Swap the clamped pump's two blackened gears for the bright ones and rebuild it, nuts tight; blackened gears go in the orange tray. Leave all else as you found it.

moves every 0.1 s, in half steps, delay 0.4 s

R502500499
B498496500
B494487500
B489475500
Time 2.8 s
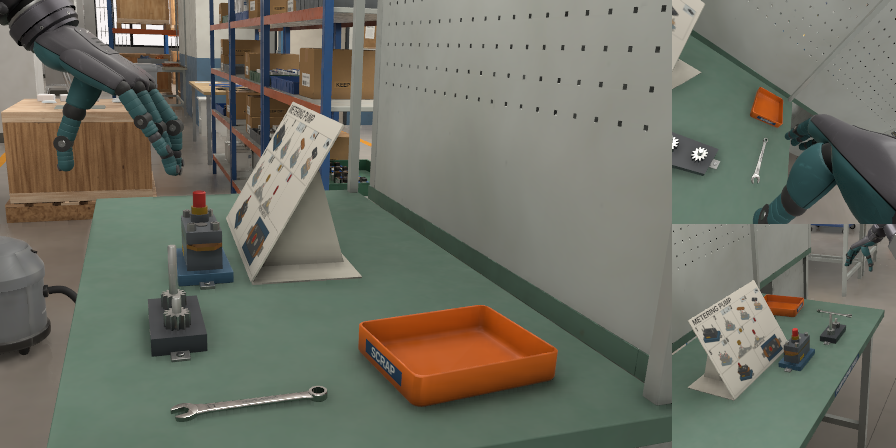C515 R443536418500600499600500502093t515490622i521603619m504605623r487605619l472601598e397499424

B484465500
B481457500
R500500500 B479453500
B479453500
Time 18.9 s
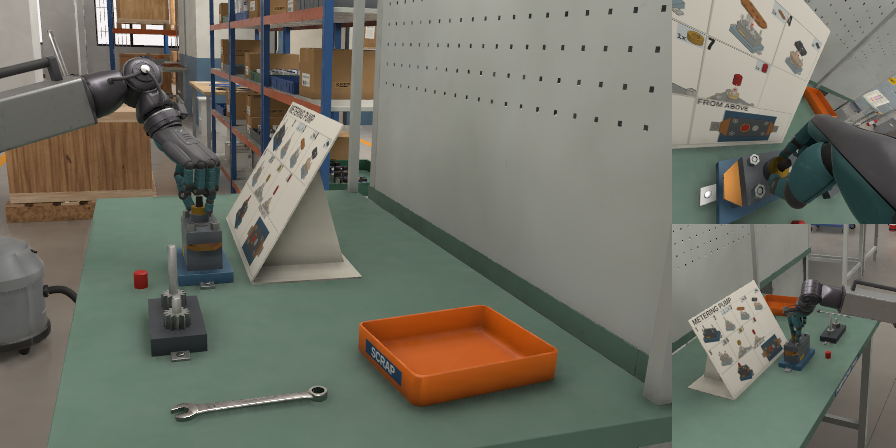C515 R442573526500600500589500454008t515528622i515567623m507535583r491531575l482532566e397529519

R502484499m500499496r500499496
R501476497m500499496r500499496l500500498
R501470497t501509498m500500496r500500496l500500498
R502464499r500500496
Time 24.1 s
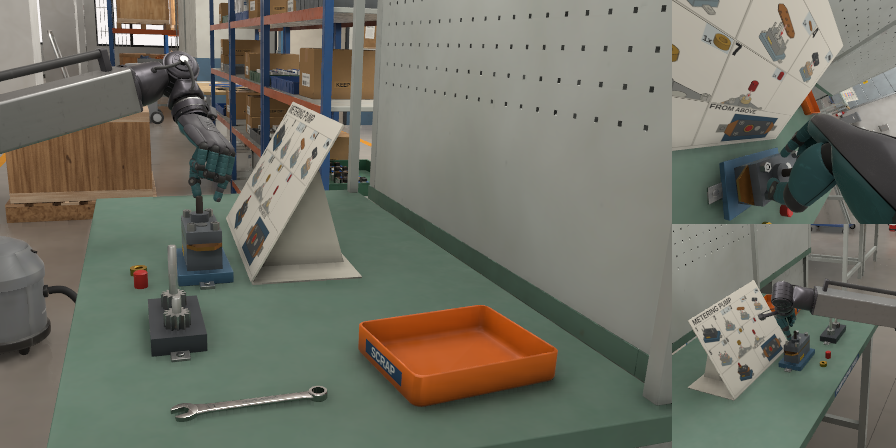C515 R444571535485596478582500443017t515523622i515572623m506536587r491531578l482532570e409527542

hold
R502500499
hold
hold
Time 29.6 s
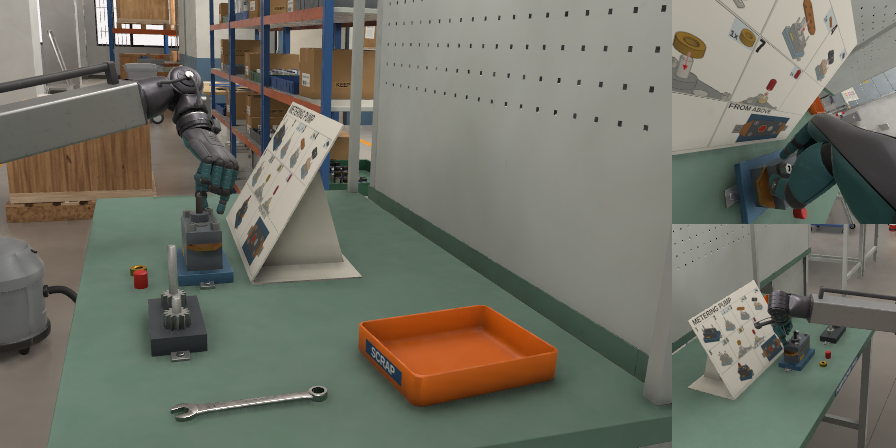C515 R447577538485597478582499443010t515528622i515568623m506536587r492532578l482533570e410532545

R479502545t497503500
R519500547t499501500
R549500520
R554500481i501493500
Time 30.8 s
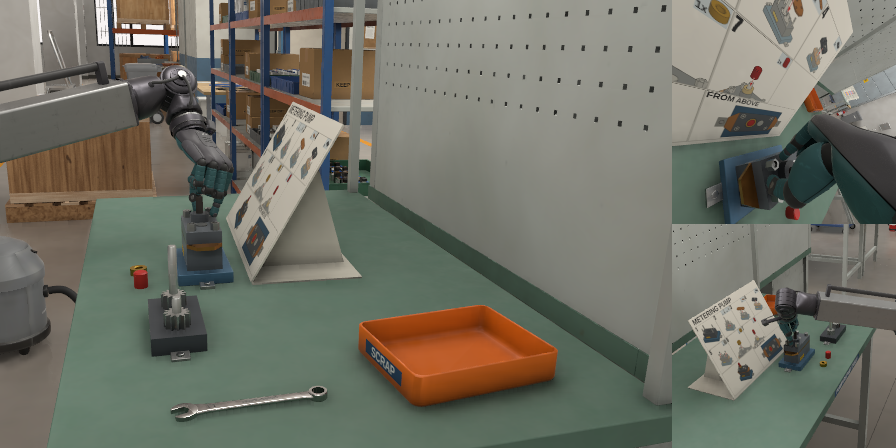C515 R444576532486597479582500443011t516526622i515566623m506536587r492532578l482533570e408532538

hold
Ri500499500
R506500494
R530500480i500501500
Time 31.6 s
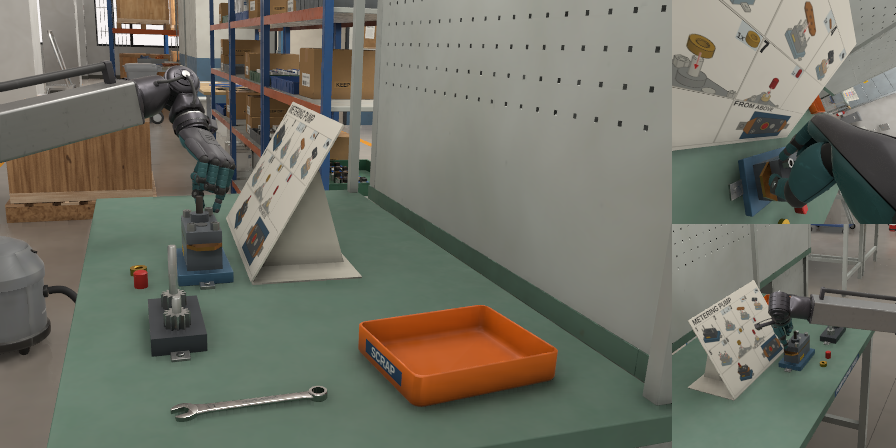C515 R444576540486597478582499443008t515528622i515566623m506536587r492532578l482533570e408532546

R448500515
R479502545
R519500547
R547502519
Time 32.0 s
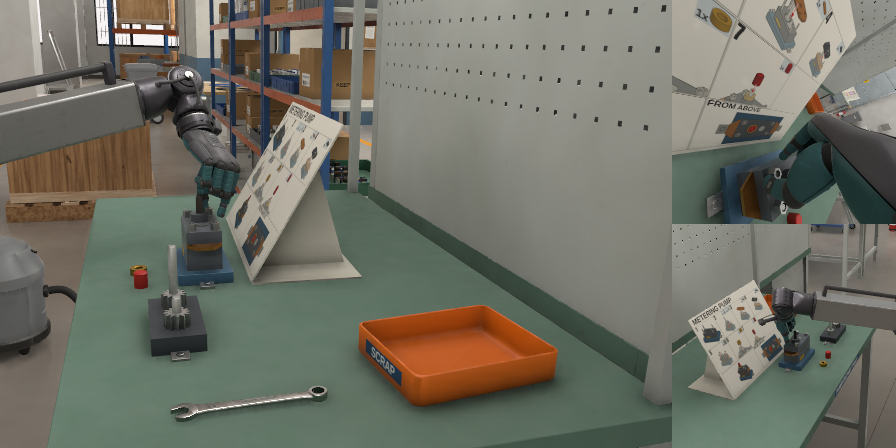C515 R446576532486597479582500443013t519524623i515567623m506536587r492532578l482533570e411532539

R553500479i501493500
R523498451i500498500
R484498451
R453500481i500501500
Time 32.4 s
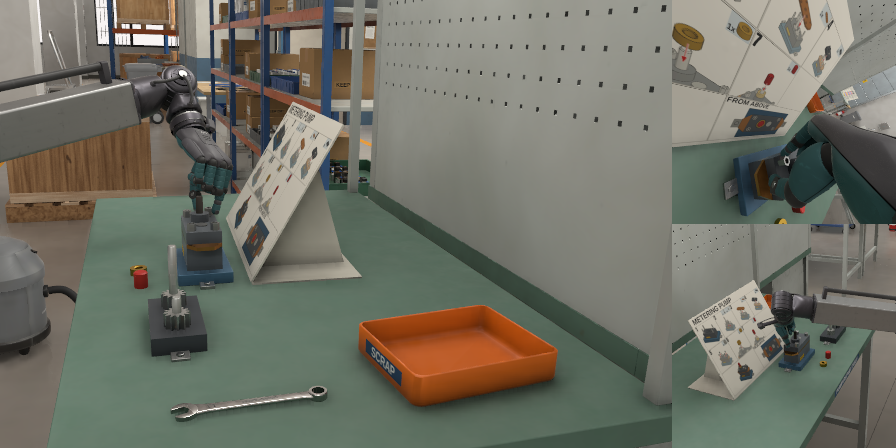C515 R444576539486597478582499443010t515528622i515570623m506536587r492532578l482533570e407532544

R448500515t493504499
R478500543
R519500547
R549502520i501495500
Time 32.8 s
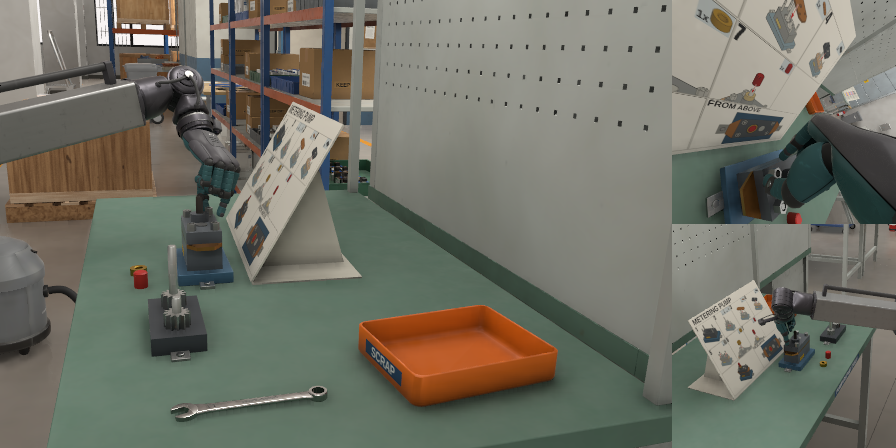C515 R447576533485597479582500443012t521524623i515566623m506536587r492532578l482533570e411532539

R554502481t501500500i501493499
R523500451i500498500
R483498449
R452498482t497501500
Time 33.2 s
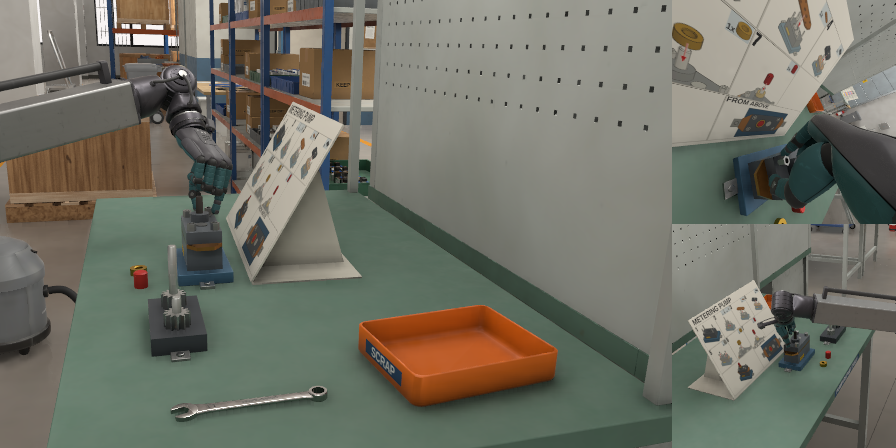C515 R444576539486597478582499443010t514528622i515570623m506536587r492532578l482533570e407532544

R448500515
R478500543
R519500547
R549502520
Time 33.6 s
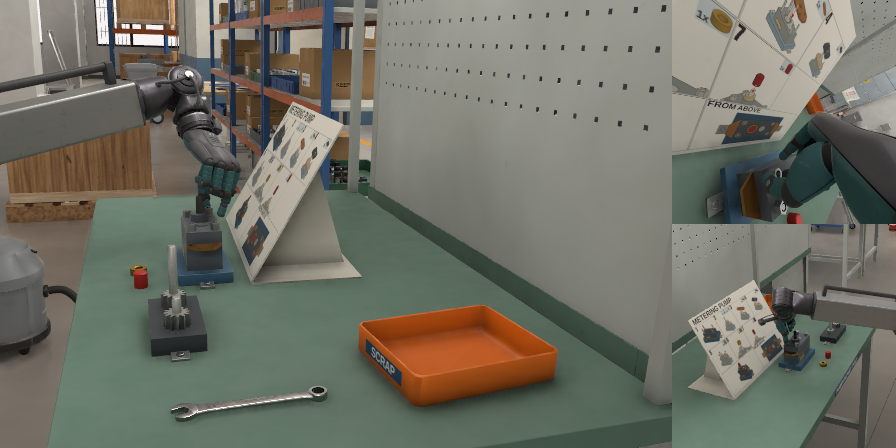C515 R446576532486597479582500443012t520524623i515567623m506536587r492532578l482533570e411532539

R554502481i501493500
R524500450i500498500
R483498449
R452498482i500501500
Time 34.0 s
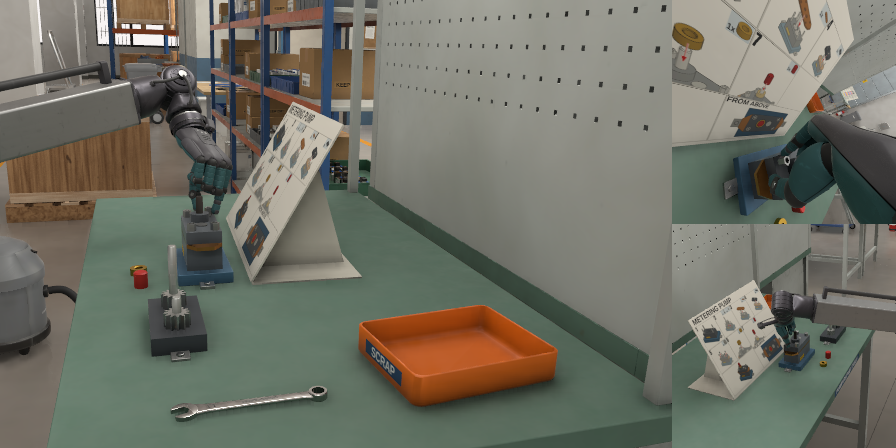C515 R444576539486597478582499443011t515528622i515570623m506536587r492532578l482533570e407532544

R448500515t494505499
R479502545
R521500546
R549502520i501494500
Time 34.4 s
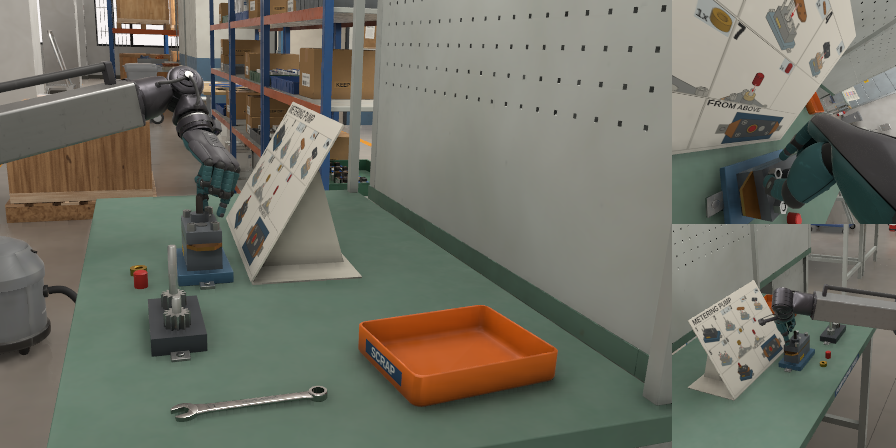C515 R446576532486597479582500443013t519524623i515566623m506536587r492532578l482533570e411532539

R554500481i501492500
R523498451i500498500
R483498449
R453500481
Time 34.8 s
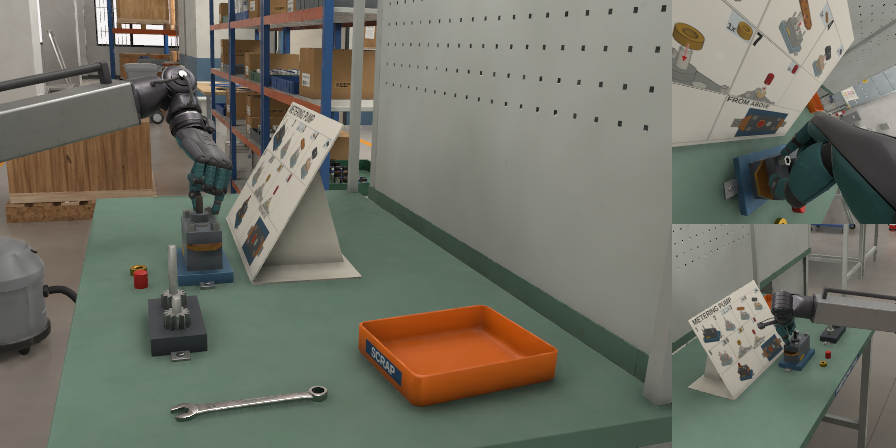C515 R444576539486597478582499443010t514528622i515570623m506536587r492532578l482533570e407532544

R449500517
R479500545
R520500544
R547502519
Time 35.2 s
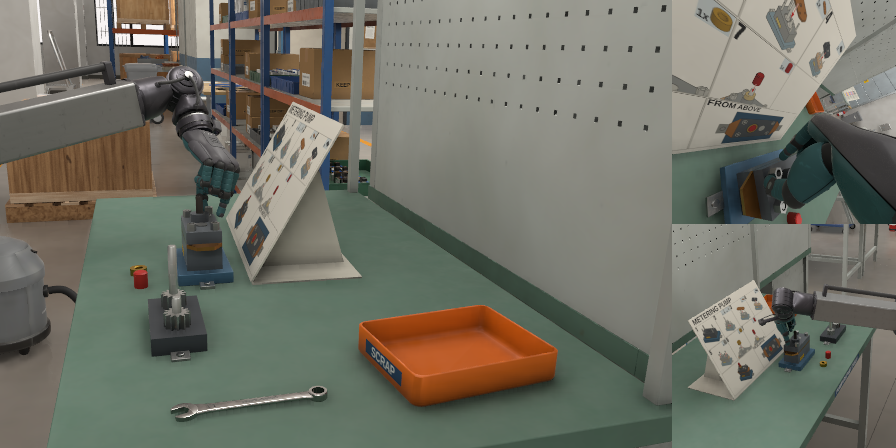C515 R447576532486597479582500443013t520524623i515566623m506536587r492532578l482533570e411532539

R552500480i501493500
R523498451i500498500
R486498450
R455500482t498501500i500501500
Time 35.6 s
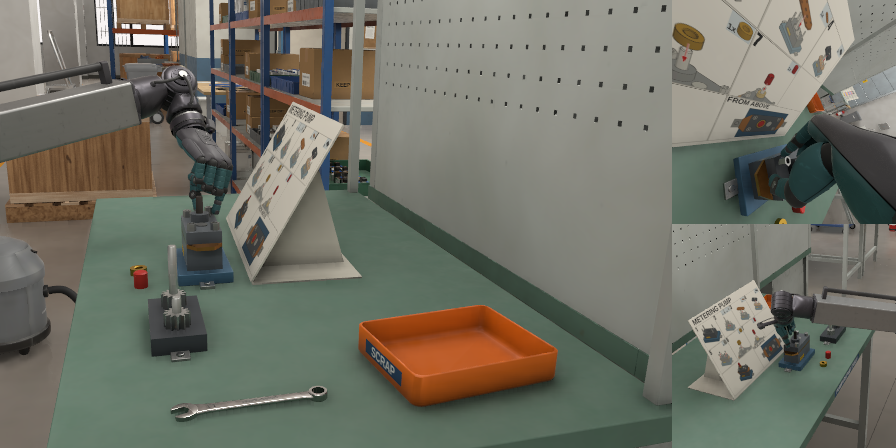C515 R443576538486597478582499443012t514528622i514573623m506536587r492532578l482533570e407532544

R448500515
R478500543t498502499
R519500547
R549502520i501494500
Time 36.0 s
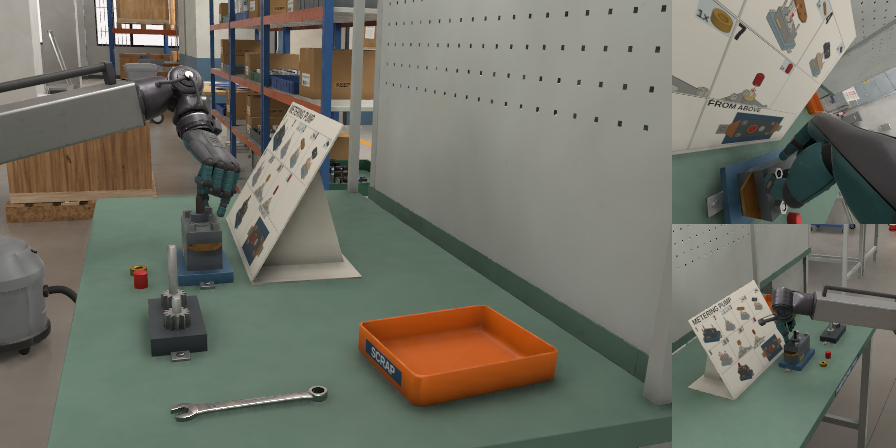C515 R446576532486597479582500443012t518524623i515566623m506536587r492532578l482533570e411532539

R554500481t501500500i501492499
R523498451i500498500
R486498447
R467496472t498501500
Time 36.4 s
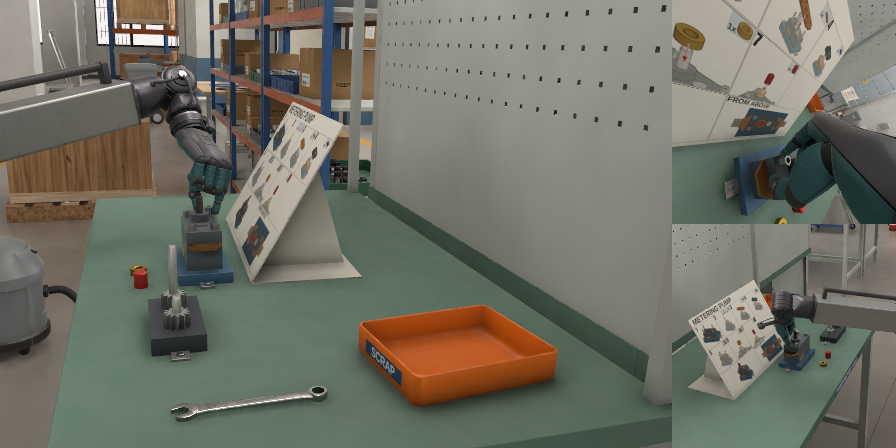C515 R444576539486597478582499443011t514528622i515571623m506536587r492532578l482533570e407532544

R471494500t494505499
R488496522
R507500524t500501500
R512502514
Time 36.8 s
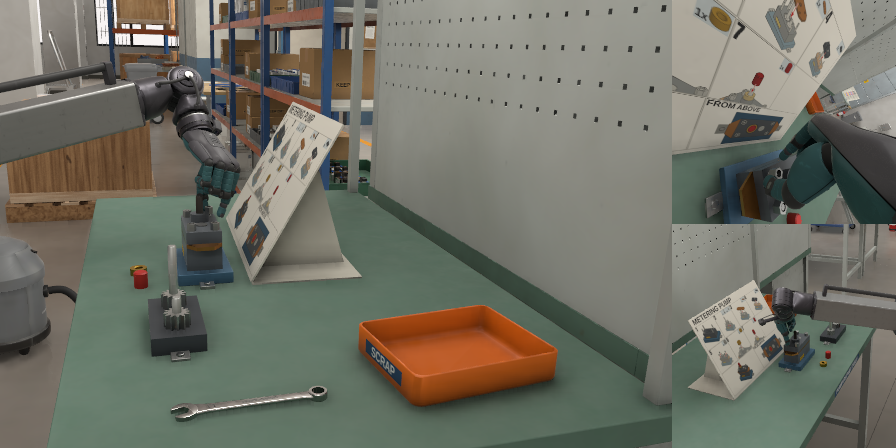C515 R446576531486597479582500443013t518524623i515567623m506536587r492532578l482533570e411532539

hold
R502498499
hold
hold
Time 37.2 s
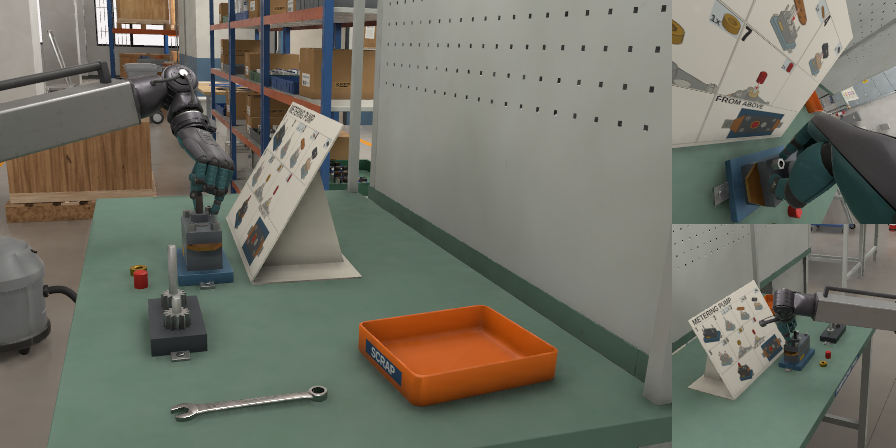C515 R444576535486597478582499443009t515528622i515567623m506536587r492532578l482533570e408532541

hold
Rt500504500i501496500
Rt500505500i501494499
Rt500505500
Rt500505500
Rt500504500i499505501
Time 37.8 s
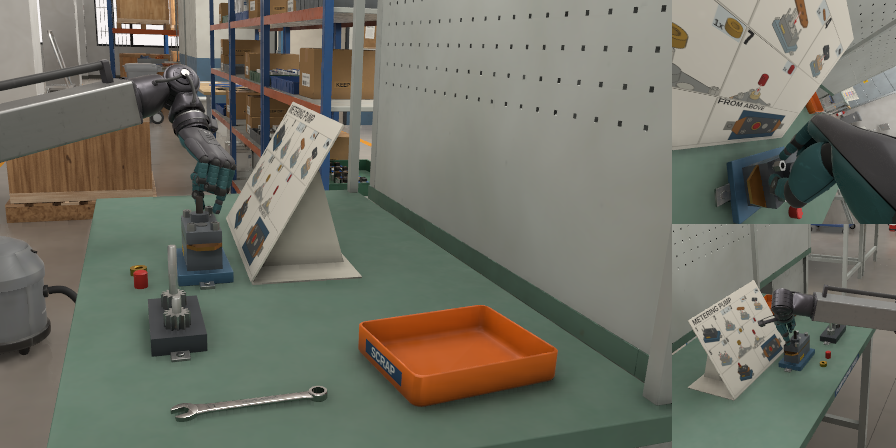C515 R444576535486597478582500443009t515528622i515567623m506536587r492532578l482533570e409531542

Rt500504500i499506501
Rt500504500
Rt500504500
Rt500501500i500499500
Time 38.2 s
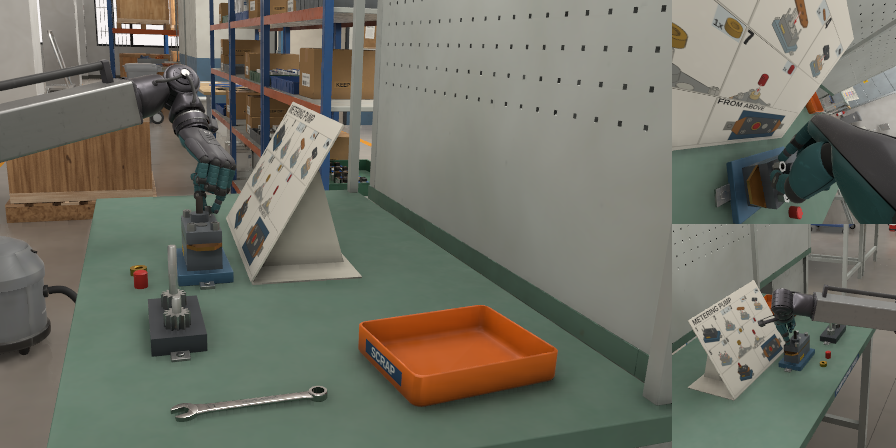C515 R445576535486597478582499443000t515534622i516562622m506536587r492532578l482533570e409531542

Rt500504498i501494499m500500499r500499499l501500500
Rt501509496i502489498m500498496r500499496l501499497
Rt501512495i502487498l502499496
Rt501509496i501492498m500498496r500499496
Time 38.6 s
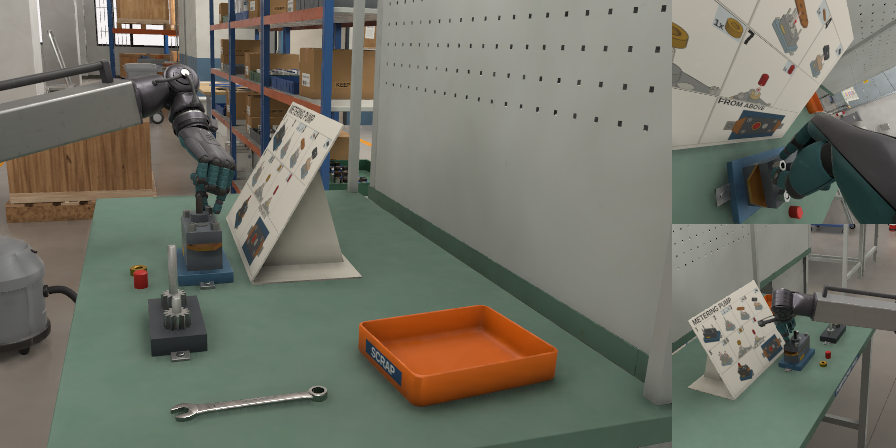C515 R444576535486597478582500443000t515538623i515568623m506536587r492532578l482533570e409531542

Rm501498496r500499496l502499496
Rm501498496r500499496l501499496
Rt501510496m500499496r500499496l501499496
Rm500499496r500499496l501499496
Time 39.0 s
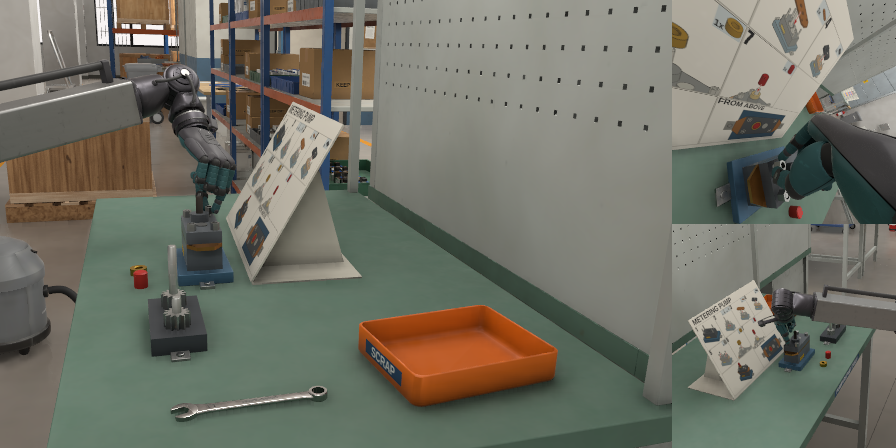C515 R444576535486597478582500443000t515539622i516563622m506535584r492531575l483532567e409531542

Rm500499496r500499496l501500496
Rm500499496r500499496
Rt501511496i501492498m500499496r500499496
Rt501513496i501490498m500499496r500499496l500501498
R502496499m500499496r500500496
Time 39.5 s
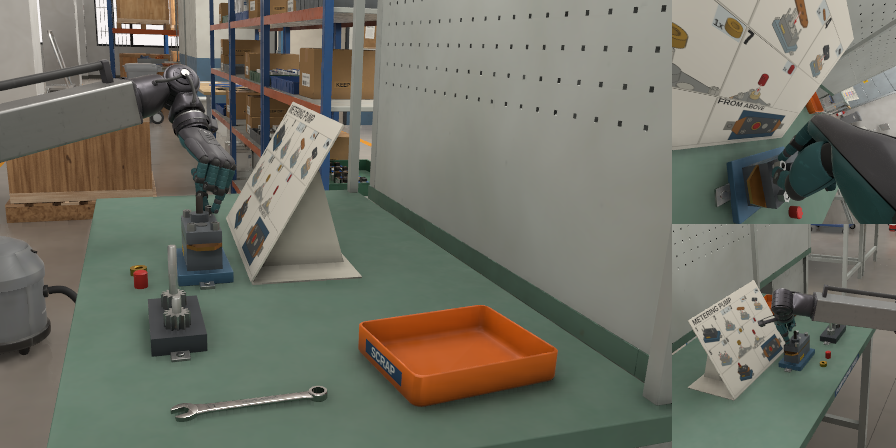C515 R444576535486597478582500443000t515538621i516562622m506533579r492529571l484530562e409531542

hold
R502496496m500500497
R501494497
R501494497t502513495m500501498r499501498
R502494499
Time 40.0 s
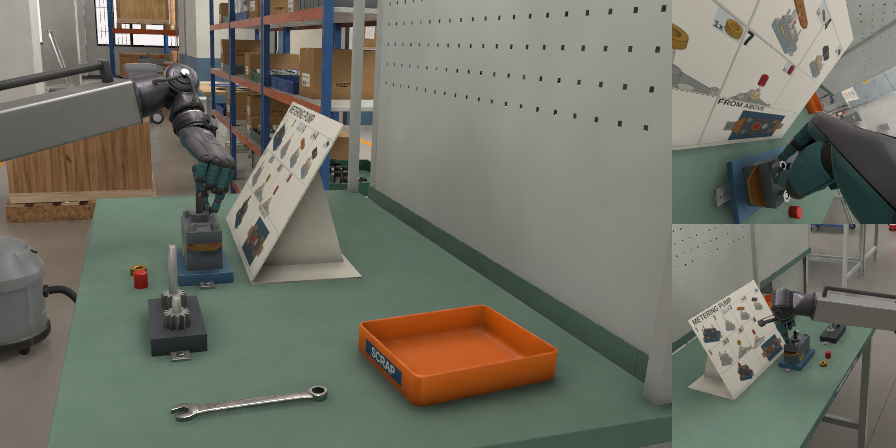C515 R445575535486597478582499443000t515539622i516562622m507532573r492528565l483531557e409531542

R502490499
R502486499
R488484496500498500500
R463482496500496500500
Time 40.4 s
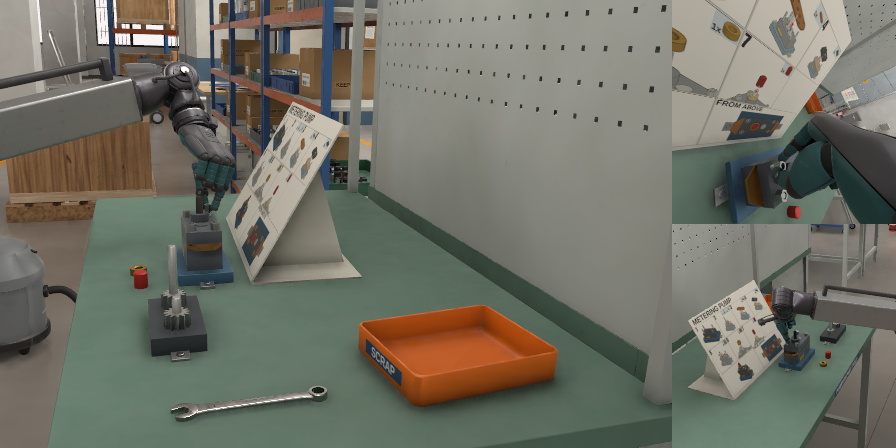C515 R444574535486597478582500443000t515539622i516562622m507532571r492528565l483531557e409530542

R433484494500492500500
R408492492500486500500
R397508487500482500500
R399526485501480502500
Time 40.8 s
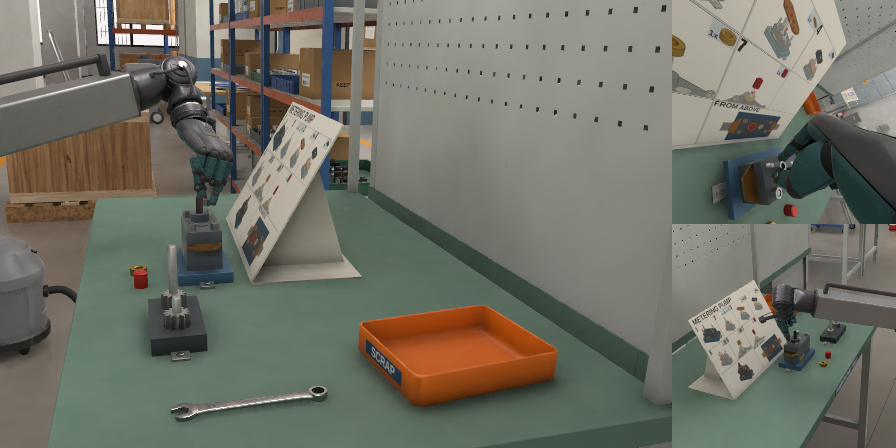C515 R443572535486597478583499444000t515539622i516562622m507533570r492529565l483531557e408528542

R421554486501480502500
R456584491499480503500
R482596495499482503500
R496590498501488502500
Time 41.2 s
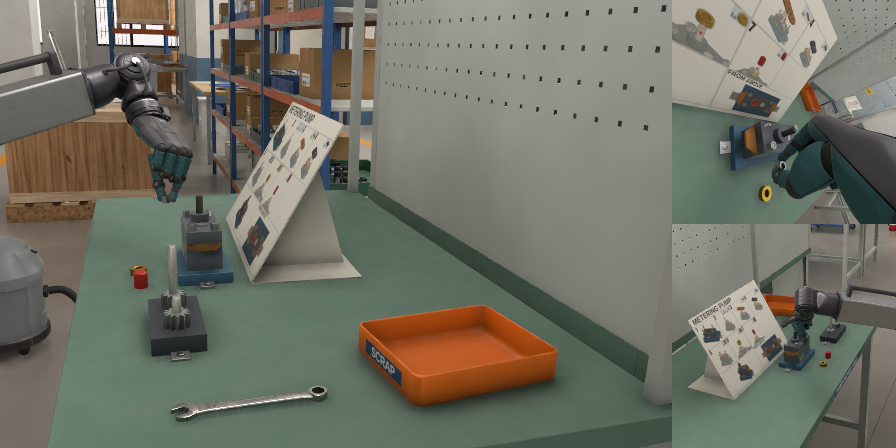C515 R423572533489597477588499453000t515539622i516562622m507533570r492529565l483531557e389528537

R501572497502492499500
R502550499
R502528499
R502512499
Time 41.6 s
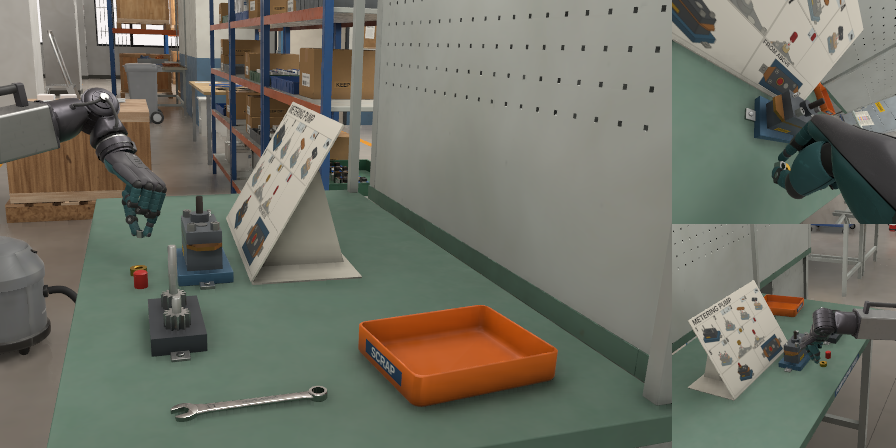C515 R414587532491597475594499465000t515539622i516562622m507533570r492529565l483531557e376542531

hold
hold
Rt502506498i501495499r500500499
R502502496t501500500i500501500r500500501l499500500
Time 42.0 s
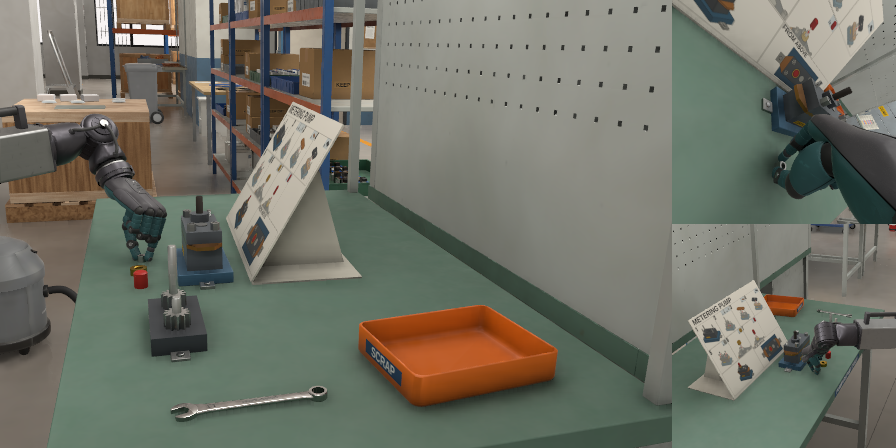C515 R414598532493597475595499468000t515539622i516562622m507533570r492529565l483531557e374551530

Rt500499500r499500500l499500500
Rt500499500r500500499l501500500
Rt500498500i499500500r500500499l501500500
Ri500501500
